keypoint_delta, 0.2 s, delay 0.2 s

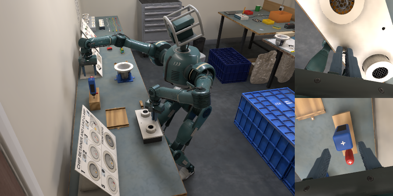R -378 707 1298, 0 100 1, -98 0 -19, 57. L 43 898 1067, 0 100 0, -85 0 53, 8. Base. Camera 971, 0 57 82, 100 0 0

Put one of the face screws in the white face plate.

R500500500 L499500501504500498497500503
